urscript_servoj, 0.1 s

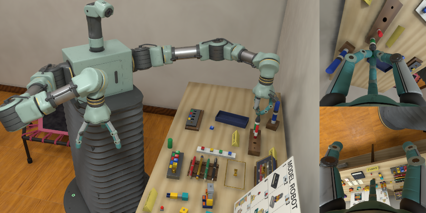R joints 98 36 -72 113 -128 138 117, 425 -156 215, 0 0 -100, 0 100 0, 142, tips 0 -82 147, 71 41 147, -71 41 147. L joints 107 63 -105 60 -122 116 -118, 504 576 143, -1 0 -100, 26 -97 0, 4, tips 0 10 146, 9 -5 146, -8 -4 146. Torso joints 263. Base. Camera 1360 -450 944, -73 43 -53, 50 87 1
servoj([1.7038, 0.6340, -1.2522, 1.9738, -2.2280, 2.4163, 2.0495]) # right
rq_move(0) # right
set_thumb([0.000, -0.082, 0.147]) # right
set_index([0.071, 0.041, 0.147]) # right
set_middle([-0.071, 0.041, 0.147]) # right
servoj([1.8723, 1.0914, -1.8346, 1.0393, -2.1304, 2.0278, -2.0553]) # left
rq_move(248) # left
set_thumb([0.000, 0.010, 0.146]) # left
set_index([0.009, -0.005, 0.146]) # left
set_middle([-0.008, -0.004, 0.146]) # left
set_torso([0.263])
set_base([0.000, 0.000, 0.0000])

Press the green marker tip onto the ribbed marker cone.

servoj([1.7042, 0.6327, -1.2532, 1.9719, -2.2283, 2.4163, 2.0490]) # right
servoj([1.8436, 1.0957, -1.8241, 1.0426, -2.1188, 1.9992, -2.0396]) # left
rq_move(255) # left
set_thumb([0.000, 0.000, 0.141]) # left
set_index([-0.003, 0.003, 0.138]) # left
set_middle([0.005, 0.003, 0.138]) # left
